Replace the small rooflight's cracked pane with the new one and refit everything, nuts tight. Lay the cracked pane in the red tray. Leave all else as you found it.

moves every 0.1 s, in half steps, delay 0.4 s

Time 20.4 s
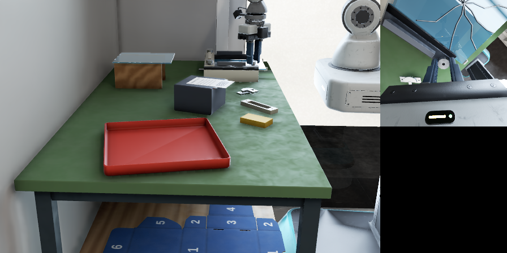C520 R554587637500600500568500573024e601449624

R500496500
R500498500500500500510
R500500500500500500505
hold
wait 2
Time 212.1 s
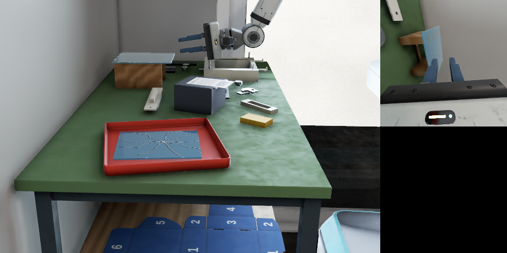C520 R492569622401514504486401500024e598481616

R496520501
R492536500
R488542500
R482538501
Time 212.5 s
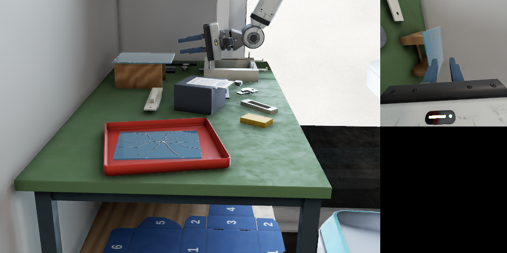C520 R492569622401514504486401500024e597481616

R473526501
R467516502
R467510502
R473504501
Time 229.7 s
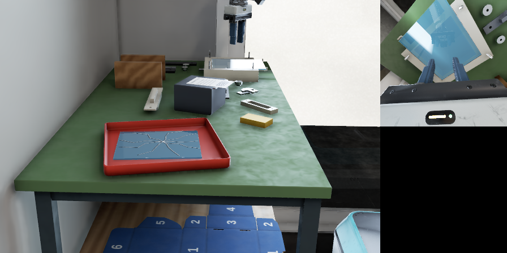C520 R539574661499600500447499415041e622475633

R485522501
R498512502500498502500
hold
R502500500
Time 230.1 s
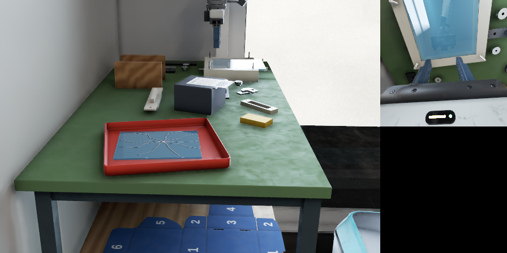C520 R523578664501600500494500400051e609493636

hold
hold
R500498500
B501500500
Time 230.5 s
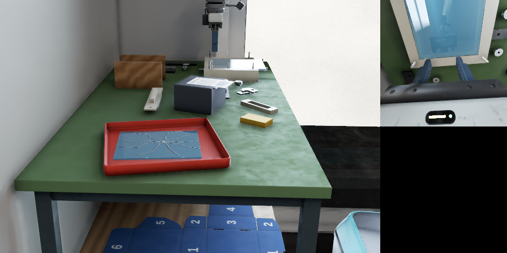C520 R522580664500600500496500400051e607496637

B506500500
B512500500
B519500500
B526500500
B532500500
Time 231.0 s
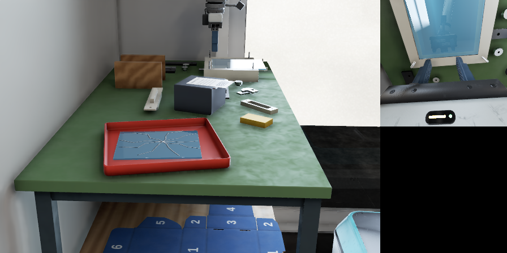C520 R522580664500600500496500400051e607496636

B536500499
B540500499
B544500499
B545500499
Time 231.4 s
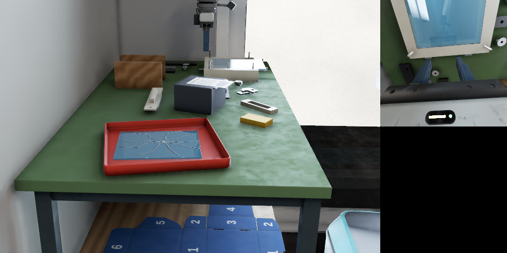C520 R513580665500600500496500400051e599496637

B545500499
B545500498
B543500498
B540500498
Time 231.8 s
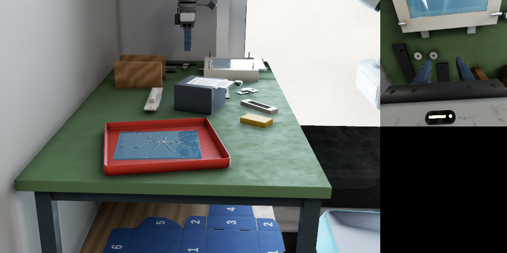C520 R496580667500600500496500400051e583496639

B536500498
B531500498
B524500498
B518500498
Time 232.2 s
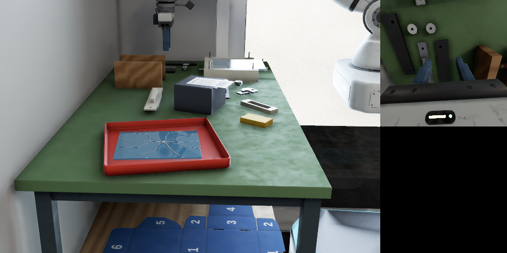C520 R477580668500600500496500400051e564496641

B511500498
hold
hold
R502506500 B500500500
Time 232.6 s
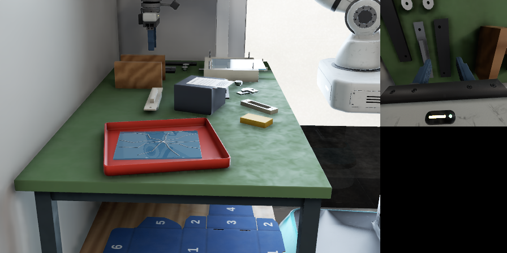C520 R466580670500600500496500400051e551496642

R500520500
R502538498
R504546499
R504542499
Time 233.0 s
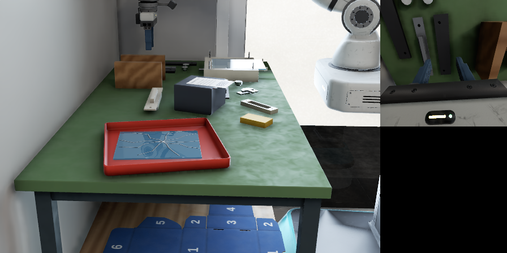C520 R464580670500600500496500400051e548496642

R502528500
R500512500
hold
hold
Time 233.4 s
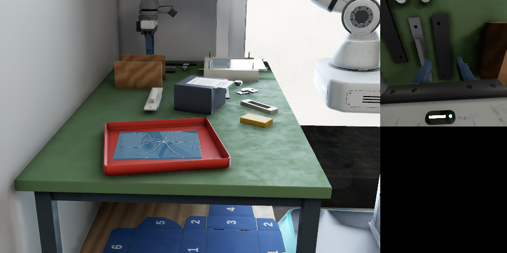C520 R464588670500600500496500400051e547498643

hold
R500504500
R500514500
R500526500
R500532500
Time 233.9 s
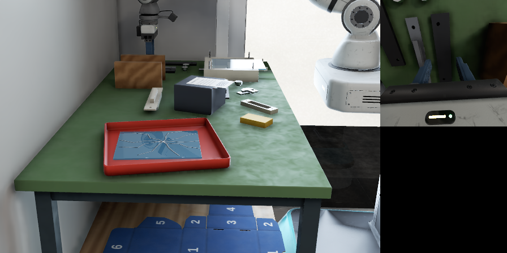C520 R464591670500600500496500400051e547499643

R500534500
R500530500
R500522500
R500514500
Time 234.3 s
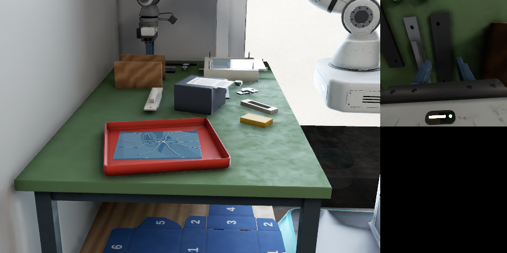C520 R464594670500600500496500400051e546501643

hold
hold
R500498500500502500481
hold
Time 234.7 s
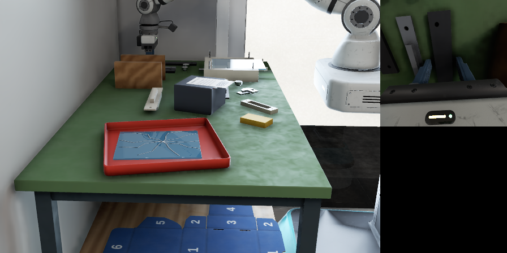C520 R464600670500600500496500400051e545504644

R500500500500500500500
hold
hold
hold
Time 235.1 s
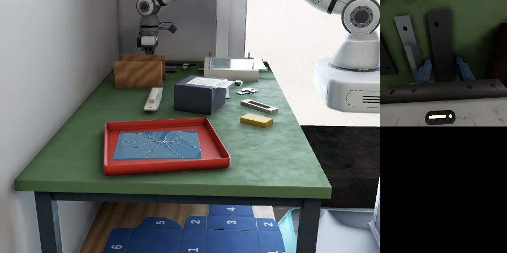C520 R464601670500600500496500400051e544504644

hold
R500498500500500500495
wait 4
R502490500
R502476500
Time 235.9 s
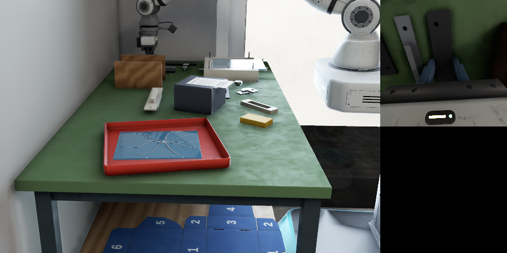C520 R464601670500600500496500400036e544505644

R500456500
R500442500
R500432500
R502428500
R512434502
R528442505
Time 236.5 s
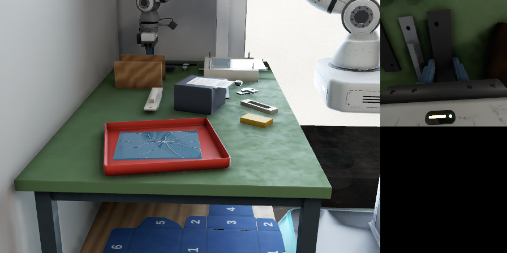C520 R464596670500600500496500400036e545502643

R561460510
R593476516
R616490522
R626498524
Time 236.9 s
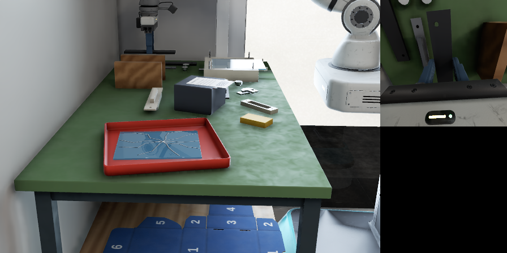C520 R465582670500600500496500400036e549495642

R632502523
R632502523
R632502523
R632504523
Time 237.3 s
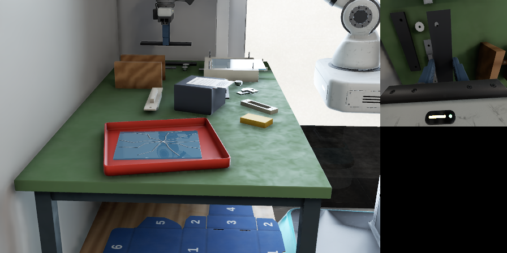C520 R482576673499600500496500400036e561479643

R628504522
R618506520500498498500
R590514517
R559522511
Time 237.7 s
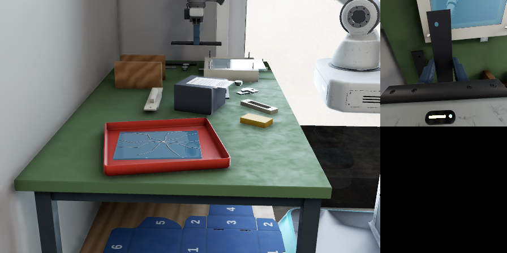C520 R510577678499600500496500400036e577465643

R528524505
R508518501
R500510500
hold
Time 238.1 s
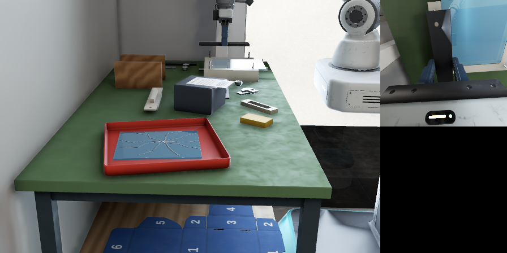C520 R532578682500600500496500400036e590458644

hold
hold
R500500500
R500504500
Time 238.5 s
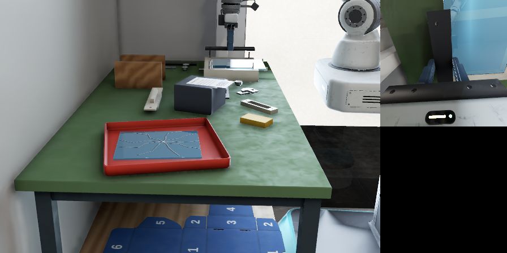C520 R537583683500600500496500400036e590458645

R502508500
R502510500
R500510500
R500510500
R500510500
R500510500
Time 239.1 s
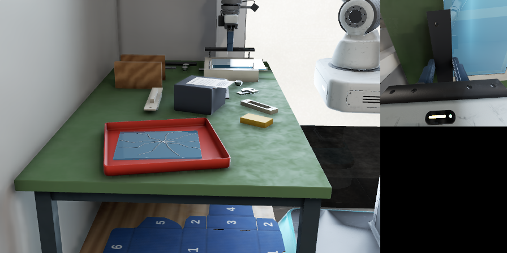C520 R537584683500600500496500400036e589458645

R500510500
R500512500
R500512500
R500512500
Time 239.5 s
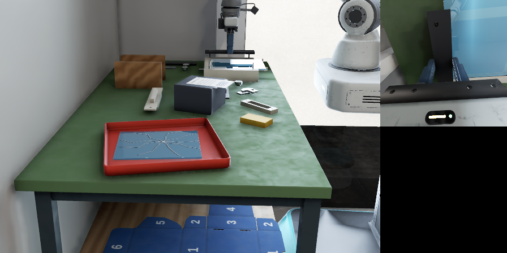C520 R537586683500600500496500400036e588459646

R500510500
R500510500
R500510500
R500512500
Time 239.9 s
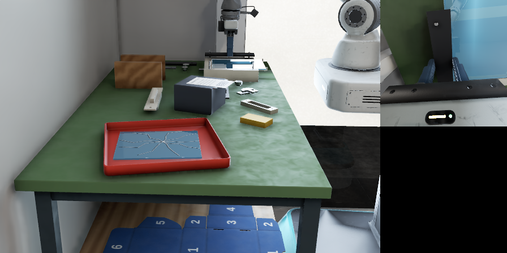C520 R537589683500600500496500400036e587460647

R500500500
hold
hold
hold
